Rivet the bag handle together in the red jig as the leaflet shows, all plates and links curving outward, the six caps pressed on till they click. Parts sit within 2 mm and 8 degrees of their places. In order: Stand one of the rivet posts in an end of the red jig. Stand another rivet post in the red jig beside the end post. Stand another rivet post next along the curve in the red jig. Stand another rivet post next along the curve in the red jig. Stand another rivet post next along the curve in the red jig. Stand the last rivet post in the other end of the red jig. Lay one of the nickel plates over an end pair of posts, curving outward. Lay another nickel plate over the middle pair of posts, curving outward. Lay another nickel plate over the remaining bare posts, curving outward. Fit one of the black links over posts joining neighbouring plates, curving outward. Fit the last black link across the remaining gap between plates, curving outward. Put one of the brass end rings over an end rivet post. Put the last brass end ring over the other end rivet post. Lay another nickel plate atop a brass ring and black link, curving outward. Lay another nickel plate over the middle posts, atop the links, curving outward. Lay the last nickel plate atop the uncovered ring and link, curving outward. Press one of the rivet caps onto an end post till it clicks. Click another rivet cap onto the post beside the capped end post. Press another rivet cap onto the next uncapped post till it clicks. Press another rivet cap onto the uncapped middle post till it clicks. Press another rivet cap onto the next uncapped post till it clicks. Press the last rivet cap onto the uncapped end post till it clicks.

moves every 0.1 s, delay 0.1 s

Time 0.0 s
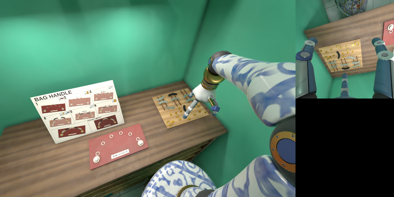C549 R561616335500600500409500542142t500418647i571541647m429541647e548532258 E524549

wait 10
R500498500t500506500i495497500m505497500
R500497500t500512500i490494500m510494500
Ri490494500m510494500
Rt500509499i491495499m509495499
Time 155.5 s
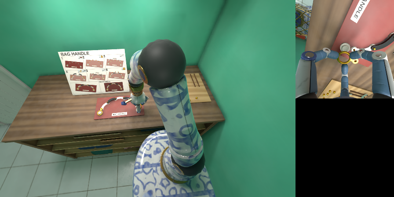C555 R485665347500600500496500600031t500475632i519511632m480512632e505540299 E494556

R499509500
hold
R500501500
hold
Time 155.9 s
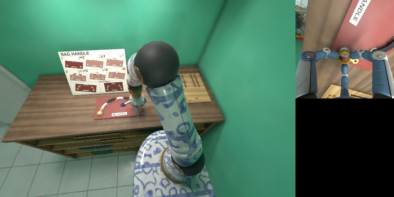C555 R485667347500600500496500600031t500475632i519510632m480512632e504541300 E494556

hold
R500502500499497504500
R500505500497494507500
R501506501498495505500
R500506500
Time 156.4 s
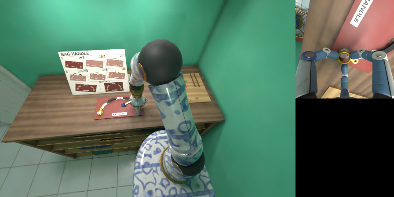C555 R485669347494600498491502600031t500475632i519511632m480512632e507542304 E494556

R500506499
R500506500
R500507500
R500506500
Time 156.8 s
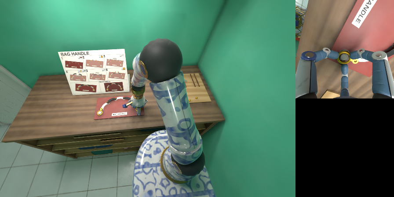C555 R485671347493600498490501599031t500475632i519510632m480512632e507543306 E494556

R500503500
R500501500
hold
hold
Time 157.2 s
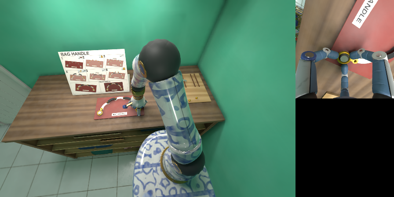C555 R485673347493600498490501599031t500475632i519511632m480511632e506544306 E494556

Rt500503499i496498498m503497498
Rt500500501i499500500m501500500
Rt500499500i501500500m499500500
Rt500498500i502501500m498501500
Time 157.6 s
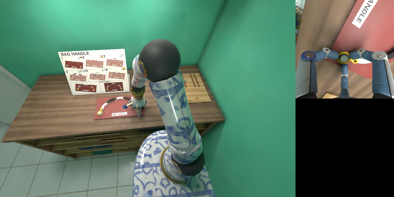C555 R485673347493600498490501599032t500474632i519511632m479512632e506544306 E494556

Rt500497500i503502500m498501500
Rt500496500i503502500m497502500
Ri503502500m497502500
Ri504502500
R500496500i503502501m498501501
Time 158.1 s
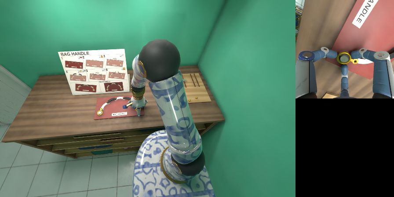C555 R485673347493600498490501599040t500471632i523513632m476514632e506544306 E494556

R500489500t500500501m499501501
R502481501t500502501i496498501m504498501
R505474504i496498500
R513474511t500504500i495498500
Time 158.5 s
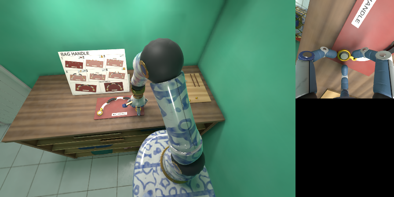C555 R485667348493600498490501599040t500471632i524513633m476514633e509540302 E494556

R524481520t500505500m503499500
R533489527499501499500t500502500i499500500m501500500
R538495531t500501499i497498498m504498498
R540498532500502499500t500501500i500499500m501499500
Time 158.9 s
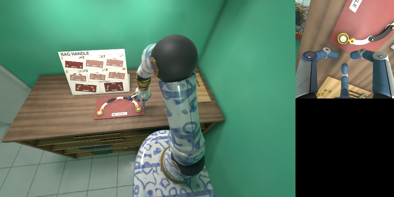C555 R496660357494600498491502600032t500475633i520512633m480512633e515540304 E494556

R541500533501502498500t500501499i498499499m502498499
R541500534501502498500t500504499i495497498m505497498
R542501533t500501501i501501501m499501501
R542500533501502499500i502501501m498501501
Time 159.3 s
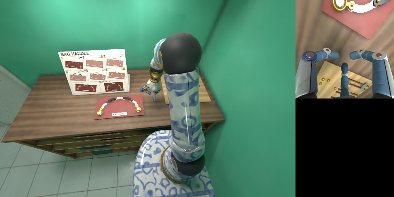C555 R514660371495600498493502600025t500477631i517510631m483510631e520544313 E494556

R542500534501502499500t500499501
R541500534501502498500
R541501533501502498500e511517521
R541500533501502499500e512518521
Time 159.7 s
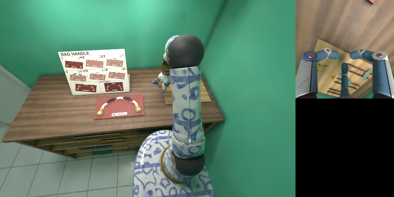C555 R532660385497600498496502600030t500477633i520511632m480511632e526550322 E494556

R542500534502502499500
R542500534502502499500
R541501533501502499500
R540501533
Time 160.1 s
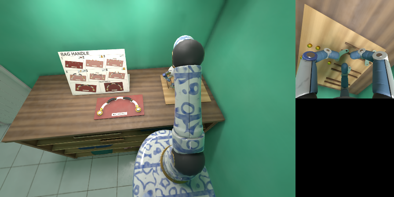C555 R551659399498600499499501600030t500477633i520511632m480511633e534560332 E494556

R540501532501501499500
R536503529
R530505524502501499500
R520507516
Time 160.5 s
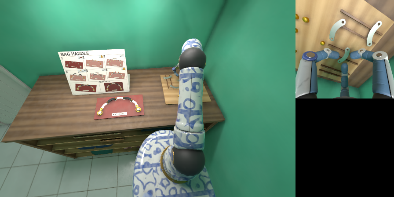C555 R567660412499600499500501600030t500477633i520511632m480511633e543574340 E494556

R509509507
R501508502
R499505500
hold
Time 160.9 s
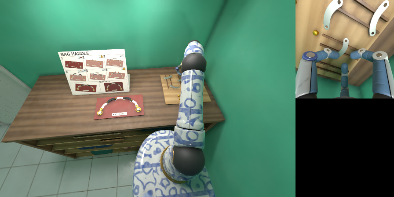C555 R571664415500600500501500600030t500477633i520511632m480511633e545577342 E494556

hold
hold
R500505500
R500510500
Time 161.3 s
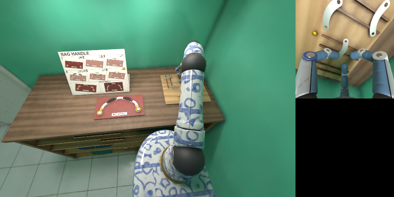C555 R571665415500600500501500600030t500477633i520511632m480511633e545577342 E494556

R500515500
R500517500
R500515499
R500510500t500504500i498499500m502499500
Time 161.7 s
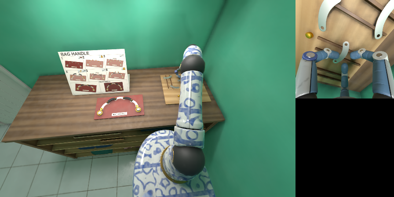C555 R570671415500600500501500600030t500477633i520511632m480511633e545580343 E494556

R500505500t500506500i496498500m504498500
Rm504498500
Rt500504500i496498500m504498500
Rt500503500i496498500m504498500
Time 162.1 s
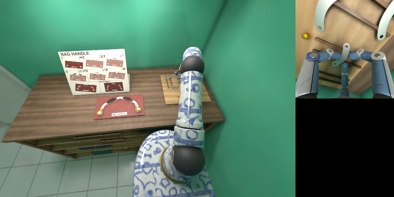C555 R571672415500600501501499600021t500483633i516510632m484509632e545581344 E494556

Rt500498500i496498500m500500501
Rt500500499i498498499m502499499
Rt500502498i498498498m503498498
Rm503498498
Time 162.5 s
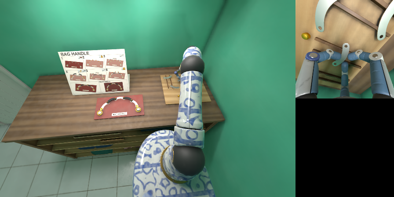C555 R571672415500600501501499600019t500482632i514509632m485509632e545581344 E494556

R500500499t500503499i498498498
R500493500
R500485500m502497499
R498478499
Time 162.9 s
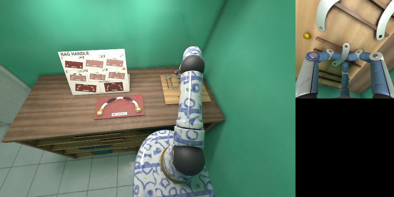C555 R570670415500600501501499600017t500482633i513509632m487509631e545579343 E494556

R493475497
R481478492500498500500
R469484488499496500500
R459490484499493500500
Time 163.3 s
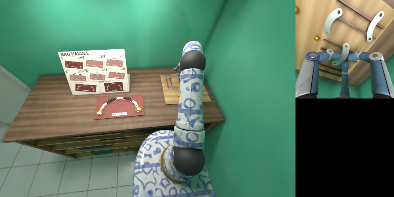C555 R563661412500600501498499600017t500482633i513509632m487509632e540571339 E494556

R454495481500490500500
R451497479500489500500t500504497i499497499
R449498479499489500500
R448500479499489500500
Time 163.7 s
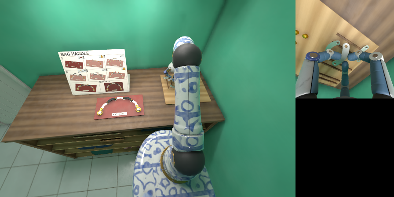C555 R542660404500600501483499598017t500482633i513509632m487509632e530560332 E494556

R448500479499489500500e474486485
R448499479499489500500
R448499479500489500500
R448500479500489500500
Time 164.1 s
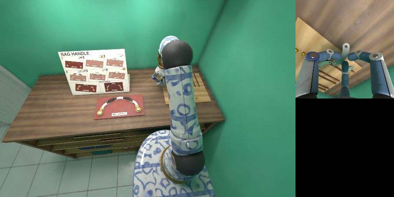C555 R519660395500600501467499594017t500482633i513509632m487509632e520555325 E494556

R449499478499488500500
R448500478499488500500m500498499
R448500479499489501500
R448500479500489501500
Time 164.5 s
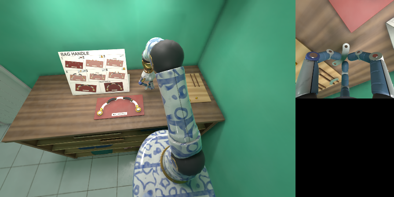C555 R497660386500600500451500587017t500482633i513509632m487509632e511552320 E494556

R449499479500489500500
R449499478500489500500
R449500479499489501500
R448500479499489501500
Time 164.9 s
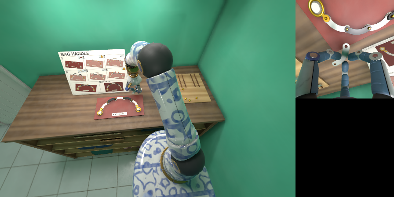C555 R475660377500600500437500578017t500482633i513509632m487509632e503552316 E494556

R448500479500489500500
R448500478500489500500i500497499m499498500
R448500478500489501500
R449500479500489501500
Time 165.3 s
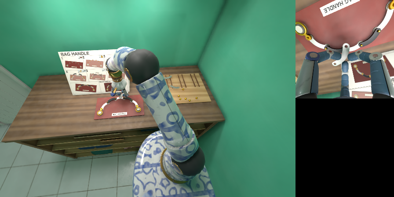C555 R452660368500600500425500566017t500482633i513509632m487509632e494555313 E494556

R450500479500489501500i500497500
R452501480500490501500t500503498
R455504481500491500500
R464510486500494500500
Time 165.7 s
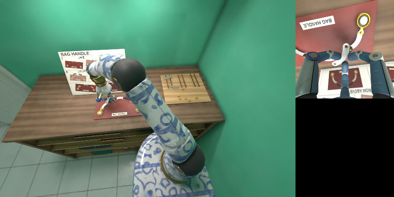C555 R431660360500600500416500554018t500482633i514509632m487509632e484561311 E494556

R475515490500497501500
R487514494
R496511498e493506497
R499507500e496503497
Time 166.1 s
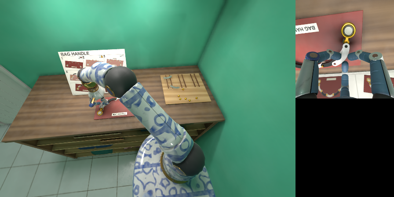C555 R424666357500600500415500552018t500482633i514509632m487509632e479567310 E494556

Re499501499
R501501500
hold
hold
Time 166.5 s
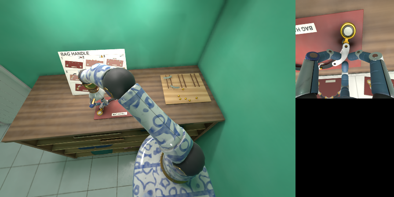C555 R424667357499600500415499552018t500482633i514509632m487509632e479567310 E494556

hold
R500502500
R500504499501499500500
R500505499
R500505500500500500500
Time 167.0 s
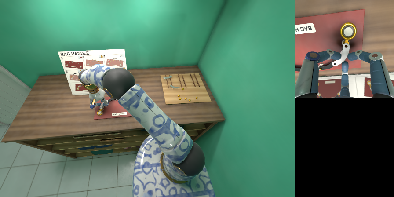C555 R424668357499600501414499551018t500482633i514509632m487509632e478567310 E494556

R500507500
R500507500
R501504500
hold
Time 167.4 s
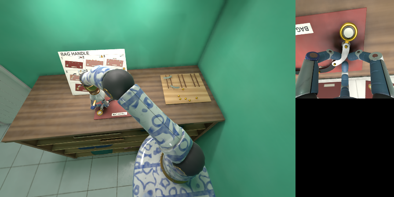C555 R424671357499600500414499551018t500482632i514509632m487509632e478569311 E494556

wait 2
Rt500502499i500499499m499499500
Rt500501500i499500500m500501500
Rt500499500i501501500m499501500
Rt500498500i502501500m498501500
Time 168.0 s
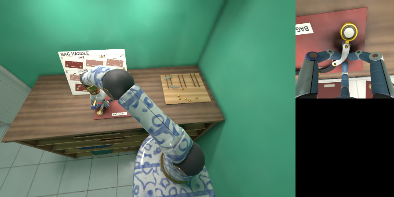C555 R424671357499600500414499551018t500482632i514509632m487509632e478569311 E494556

Rt500496500i503501500m497501500
Ri504502500m496502500
Ri504501500
Rm497501500
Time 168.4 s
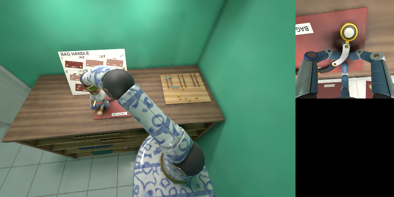C555 R424671357499600500414499551025t500479632i517511632m483511632e478569311 E494556

hold
hold
R500495500
R500487500
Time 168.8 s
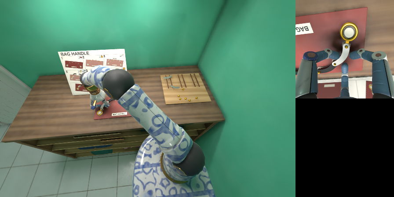C555 R424670357499600500414499551028t500478632i519511632m481511632e478568311 E494556

R504480502t500499500i501501500m499500500
R513475505500501500500
R525477511500505499500
R537485516500512499500
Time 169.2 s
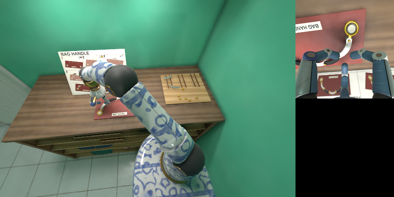C555 R430661359500600501416499554029t500477632i520512633m481511632e483562310 E494556

R545493520500518500500
R551497522500521500500
R553499522499523500500
R553500522499523499500
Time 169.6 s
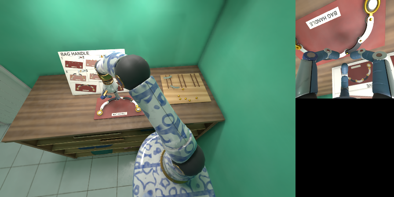C555 R450659368499600501436499577030t500477632i520512633m480511632e492555312 E494556

R553500523500523499500
R553500523500523499500
R553499524500523500500
R552499525500523500500
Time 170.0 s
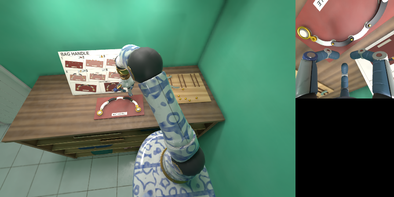C555 R474659378499600501466499594030t500477632i520512633m480511632e500553315 E494556

R551500526500523499500
R551500527500523499500
R550500529500523500500
R549500530500523500500
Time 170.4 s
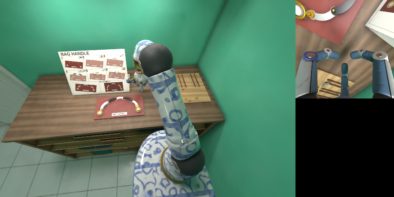C555 R495659389499600500500500600030t500477632i520512633m480511632e507554321 E494556

R549500531500523500500
R548500532500523499500
R548500532500523499500
R548501532501523500500
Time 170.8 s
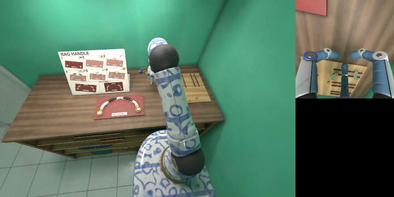C555 R517659402500600499534501594030t500477632i520512633m480511632e514561330 E494556

R548501531501522500500
R548501531501522500500
R543502528501519500500
R536504524501514500500
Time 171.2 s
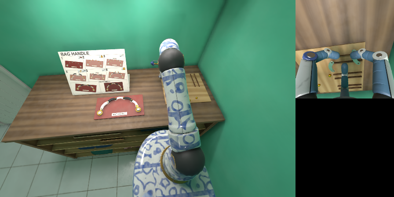C555 R537660415500600500562501579030t500477632i520512633m480511632e524572339 E494556

R525507517501508500500
R512509508
R503508502
R499505500
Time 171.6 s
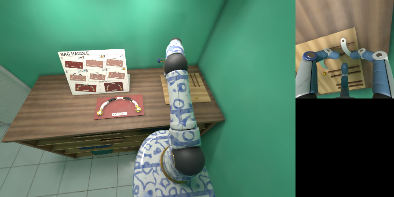C555 R543663420500600500567500574030t500477632i520512633m480511632e528579343 E494556

hold
hold
R500500500
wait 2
R501505500
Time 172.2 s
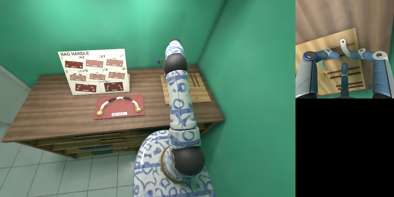C555 R543664420500600501567500574030t500477632i520512633m480511632e528579343 E494556

R501510499
R501515499
R500517499
R500515500
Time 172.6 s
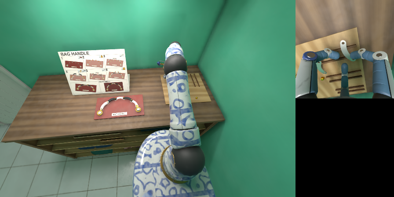C555 R544670420500600500567500574030t500477632i520512633m480511632e528581344 E494556

R500510500t500503500i498498500m502499500
R501504500t500505500i496497500m504498500
R501502500
Rt500504500i496498500m504498500
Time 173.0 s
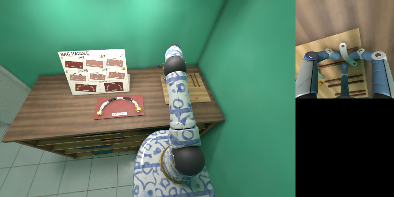C555 R544672420500600500567500574022t500482632i517510633m483510632e528582345 E494556

Rt500503501i496498500m504498501
Rt500498501i499500500
Rt500499500i499499499m501500500
Rt500501498i496498497m503499498
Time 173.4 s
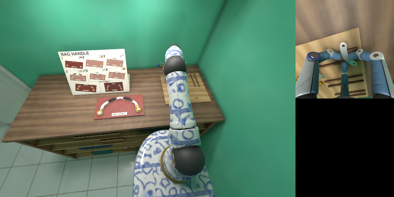C555 R544672420500600501567500574020t500482633i516509633m485508633e528582345 E494556

hold
R499500500i496498498m503499498
R499496500
R500490500
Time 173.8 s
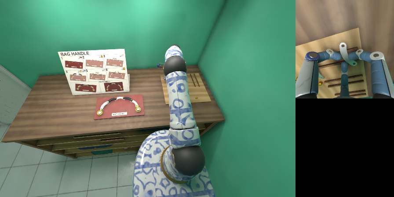C555 R544672419500600500567500574019t500482632i516509632m486508632e528582344 E494556

R500483500e496494497
R499480499500498500500m502500499
R493480495500492500500
R488481489500484500500
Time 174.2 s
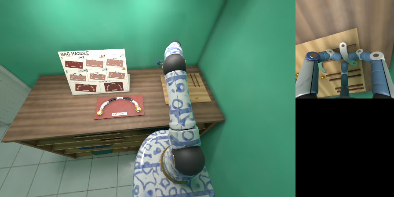C555 R543664419500600501563499577019t500482632i516509633m486508632e526577342 E494556

R480486483500476500500i496497497
R475490479500470499500
R471494475499467499500
R469497473499466500500
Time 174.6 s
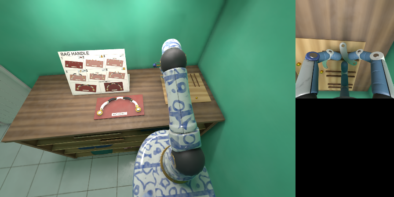C555 R532660410500600501526499597019t500482632i516509633m486508632e522566335 E494556

R467499472499466500500
R467499472499467500500
R465499472499467500500
R465499472499467500500
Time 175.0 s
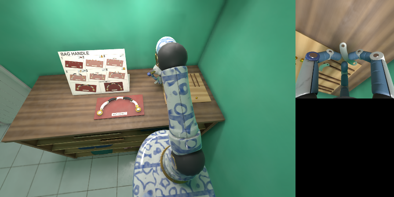C555 R518660398500600501476499597019t500482632i516509633m486507632e518557327 E494556

R464499473499467500500
R463499475499467500500
R462500478500467500500
R461500480500467500500
